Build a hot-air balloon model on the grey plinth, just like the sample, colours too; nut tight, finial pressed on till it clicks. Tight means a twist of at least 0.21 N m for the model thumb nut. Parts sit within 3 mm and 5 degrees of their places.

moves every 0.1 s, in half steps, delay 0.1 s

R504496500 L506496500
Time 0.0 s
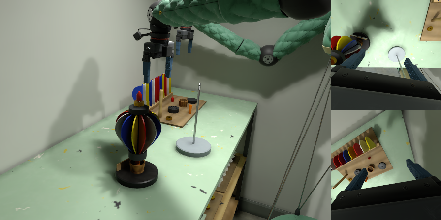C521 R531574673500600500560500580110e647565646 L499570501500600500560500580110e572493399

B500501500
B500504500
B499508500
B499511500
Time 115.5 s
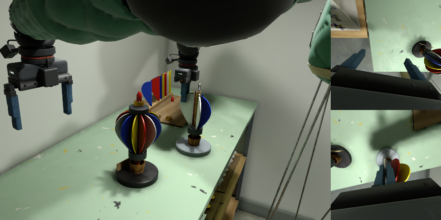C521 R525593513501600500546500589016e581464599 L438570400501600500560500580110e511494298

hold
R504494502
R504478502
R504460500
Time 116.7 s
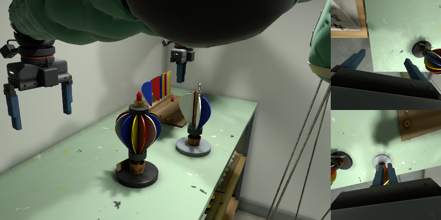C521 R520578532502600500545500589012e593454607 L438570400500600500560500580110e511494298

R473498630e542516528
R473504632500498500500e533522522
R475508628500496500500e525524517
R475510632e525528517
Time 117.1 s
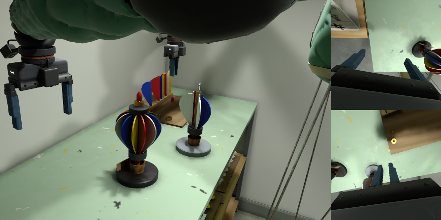C521 R513579559503600499544500590017e604455614 L438570400500600500560500580110e511494298

R479514627500498498500e515534511
R479518631e508536508
R479520627500498500503e502538504
R479520631502498500500
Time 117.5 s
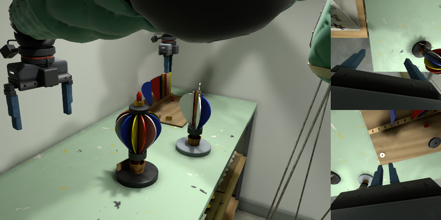C521 R508583586504600498542500591017e610460618 L438570400500600500560500580110e511494298

R479518627502498500500
R477518627500498500497e480552493
R477520629500498500500e473552487 Le499536510
R477518629500498500500e467556484
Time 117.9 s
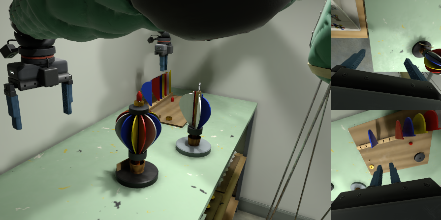C521 R503587613505600497541500591020e611467619 L438570400500600500560500580110e511493298

R477518625500498500500e459562478
R479518623502498500500e446562471
R480516609502498500500
R483514589502498500500
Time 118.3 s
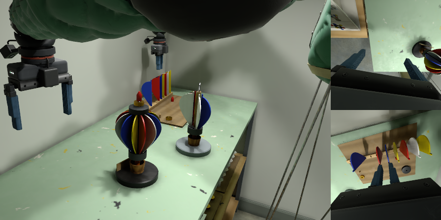C521 R498592639506600497539500592017e607477617 L438570400500600500560500580110e511493298

R493526552
R499534520
R502526502
hold
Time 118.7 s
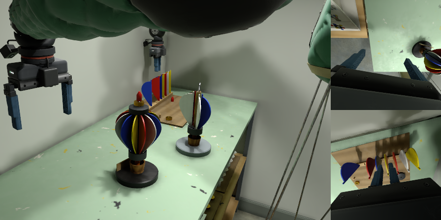C521 R496598649506600497539500592017e601486613 L438570400501600500560500580110e511493298

hold
hold
hold
R504498500
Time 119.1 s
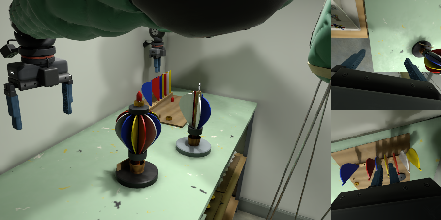C521 R495598649506600498539500592017e601486613 L438570400501600500560500580110e511493298

R506506500
R506522498
R508536498
R508542498e466544472
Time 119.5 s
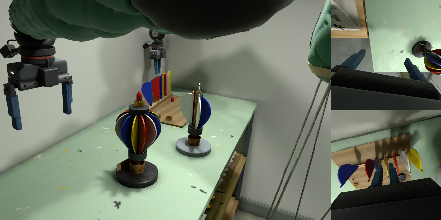C521 R496601649506600498539500592017e601488612 L438570400501600500560500580110e511493298

R508542498
R504536496
R506526500
hold
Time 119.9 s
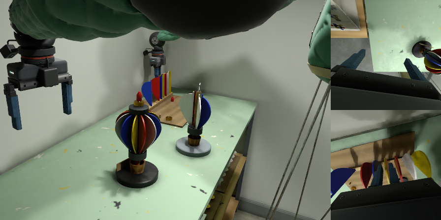C521 R496610648506600498539500592017e599493610 L438570400501600500560500580110e511493298

hold
hold
R504498498500500500483
hold
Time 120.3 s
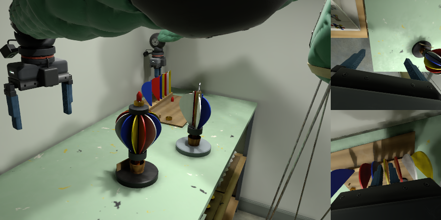C521 R497611649506600498539500592017e599494610 L438570400500600500560500580110e511493298

hold
hold
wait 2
R502484500
R502470502
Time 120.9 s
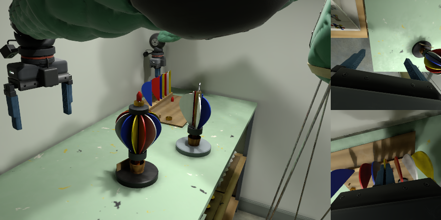C521 R497611648506600498539500592003e599495609 L438570400501600500560500580110e511493298

R500454502
R504450502
R512442497e500476504
R526440491500496500500e513464513
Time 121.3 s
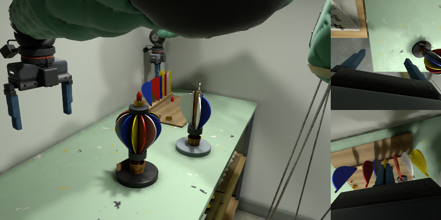C521 R496604649506600498539500592003e601490612 L438570400501600500560500580110e511493298

R553438473500486500500e544450530
R575440450498474500500e566444539
R586446425498460500500e570444536
R581456406498444500500e562450529
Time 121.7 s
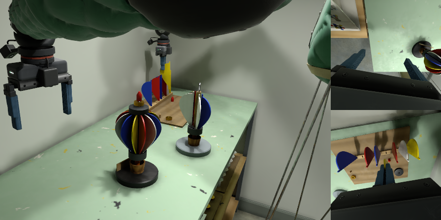C521 R505592643506600499530499595003e613476620 L438570401501600500560500580110e511493298

R570468392498432500500e545466518
R560476385498424500500e531472510
R551482377498416500500
R547490375498414500500
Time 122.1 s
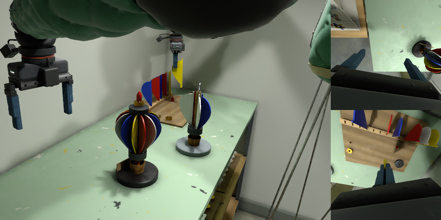C521 R520585622505600501485500599003e627465626 L438570400500600500560500580110e511493298

R543494373498412500500e500494500
R541496372498410502500
R537496370498410502500e492522498
R537498370498412500500e486532497
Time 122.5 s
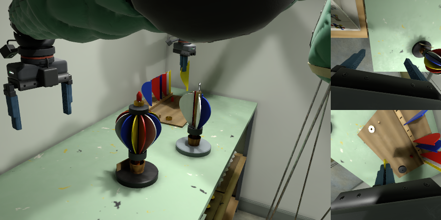C521 R528583596502600503429500571003e631462626 L438570400501600500560500580110e511494298

R537496372498416500500e472516492
R537492370498418500500e457500486
R537494370498422500500e449498483
R539494374498426500500e443498479
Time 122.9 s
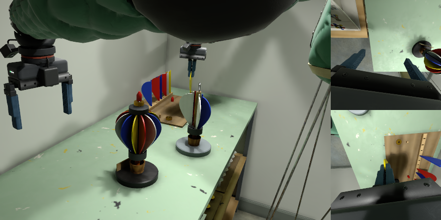C521 R537583566500600503400500509003e626463625 L438570400501600500560500580110e511494298

R539494376498430498500e441498479
R541490374496430498500e434500473
R541492374498434498500e426498470
R541488372498436500500e418496462
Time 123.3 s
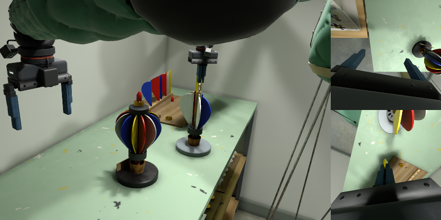C521 R543582543500600502406500465003e618463622 L438570400501600500560500580110e511494298

R541488372498438500500e411500455
R541492376498442498500e409506449
R540488380498446498500e409504445
R536488390498452500500e413506441
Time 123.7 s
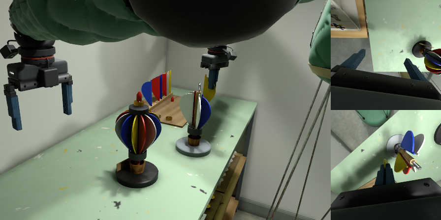C521 R551580516500600501431500428003e601462613 L438570400501600500560500580110e511494298

R526498419498466500500e431508452
R513512451498478500500e454516466
R497526484498488500500
R488534503500496500500
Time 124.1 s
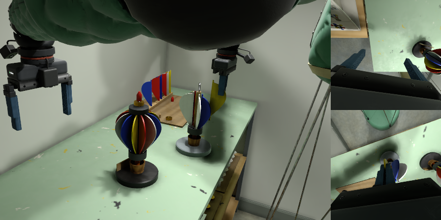C521 R556580498500600500452500412003e587463604 L438570400501600500560500580110e511494298

R488526509
R494512504
R500502500
hold
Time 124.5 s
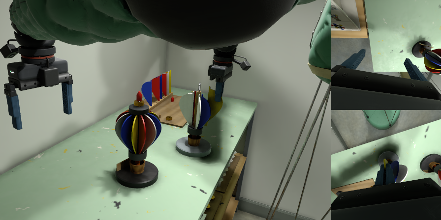C521 R554586499500600500454500411003e585467603 L438570401500600500560500580110e511494298

hold
hold
hold
R500500504
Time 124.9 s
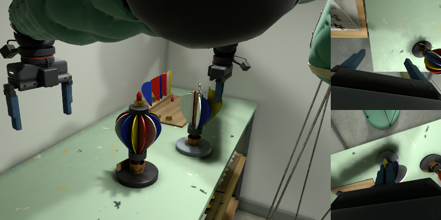C521 R554586499500600500454500411003e585467602 L438570400501600500560500580110e511494298

R496502504
R492502504
R492500504
R492500504
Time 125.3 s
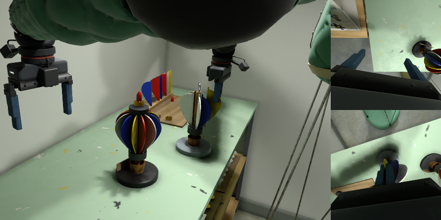C521 R552587499500600500454500411003e585467602 L438570400500600500560500580110e511494298

R494500504
R494502506
R494502506
R496504504
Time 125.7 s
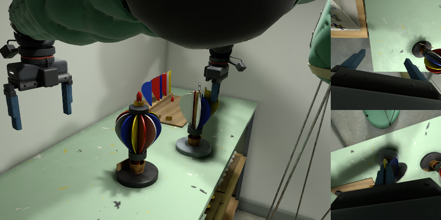C521 R550587500500600500454500411003e585467603 L438570400501600500560500580110e511494298

R496504502
R498506502
R502504502
R504504500
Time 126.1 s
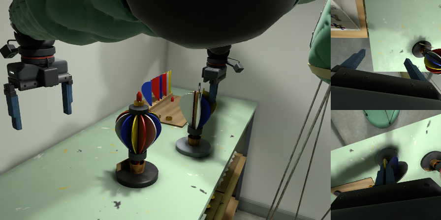C521 R549589501500600500454500411003e585468602 L438570400500600500560500580110e511494298

R504504500
R504498500 L506496500
hold
R502498502
